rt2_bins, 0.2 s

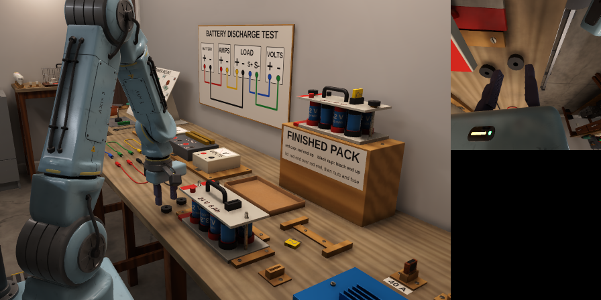R 332 234 43, 1 0 -100, -96 -26 -1, 39. Camera -21 -648 467, 51 81 -29, 85 -53 0

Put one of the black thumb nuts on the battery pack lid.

0 129 129 114 128 128 128 118
